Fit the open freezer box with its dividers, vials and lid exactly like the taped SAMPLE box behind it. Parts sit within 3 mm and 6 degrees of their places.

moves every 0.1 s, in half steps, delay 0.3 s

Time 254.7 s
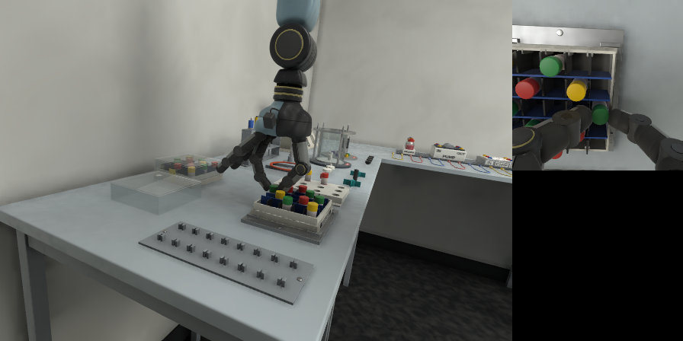C514 R513542399497600498411498546015t500483676i530627655m500520677r470627655e524358399

Rt500497499m500502499
Rt500497500m500503500
Rt500498501m500504501
Rm500503501
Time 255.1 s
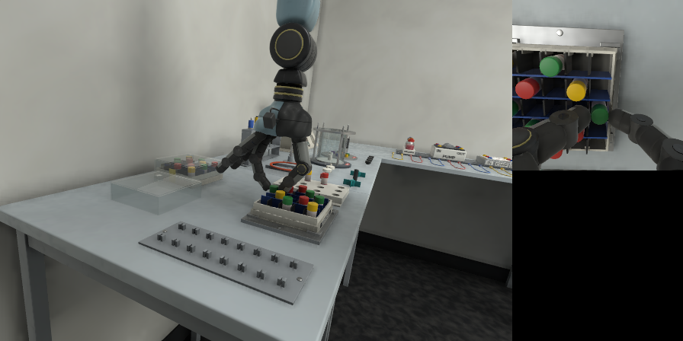C514 R513542399497600498411498546019t500480675i530627655m500522677r470627655e524358399

hold
Rm500501501
hold
hold
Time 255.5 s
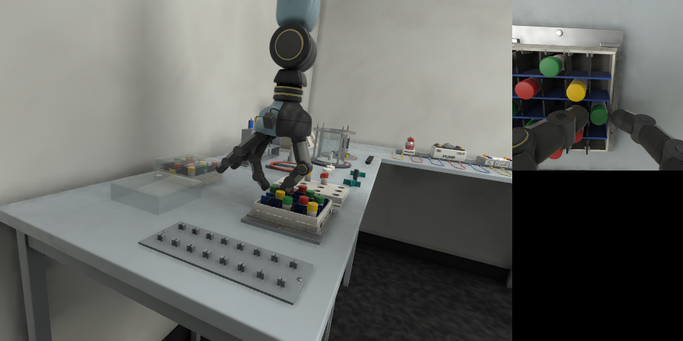C514 R513542399497600498411498546025t500478675i530627655m500525677r470627655e524358399

R503476503t500495500i500498502m500499500r500498502
R506456513
R524458545500508500500
R542478580501516499500m500499500
R556494605500524497500
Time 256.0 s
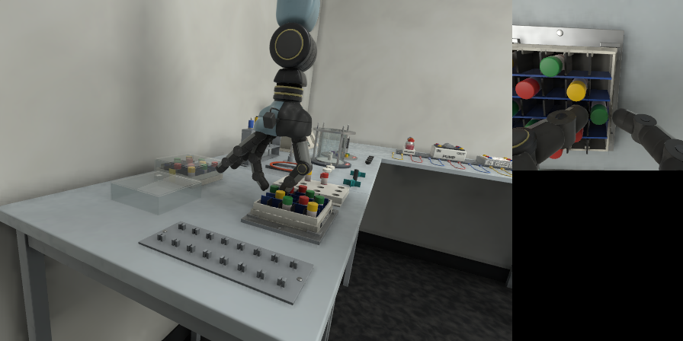C514 R513539399497600498411498546027t500476676i530626656m500526678r470626655e526354399

R559498611500528497500
R562500611500532497500
R559500611501534499500
R557500612501534499500
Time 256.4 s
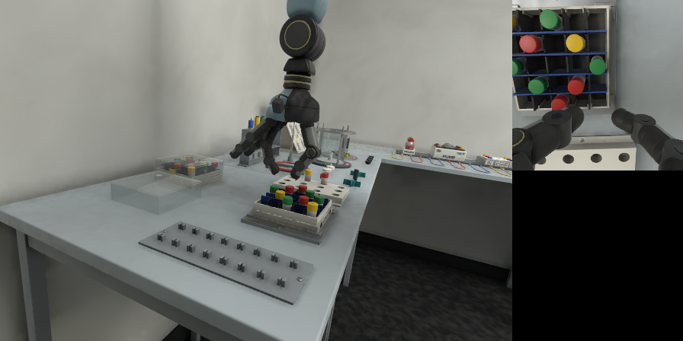C514 R521535412498600499416498554030t500473676i530625657m500525678r470625657e533351409

R557500610500532497500
R554502599499526499500
R546506588500522500500
R532524560501516499500
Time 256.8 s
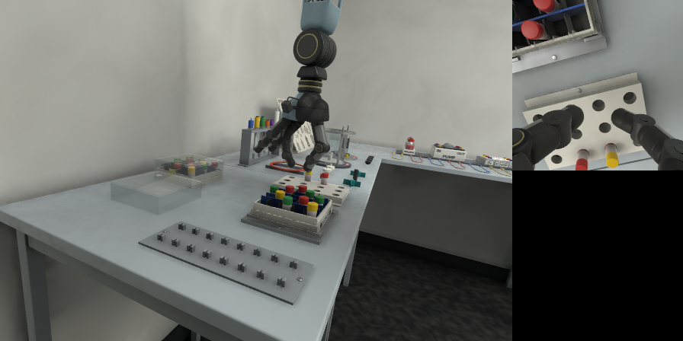C514 R533535435499600500431499572030t500473676i530625657m500525678r470625657e545352426

R518542532501510499500
R505546509
R500534503
R500516500
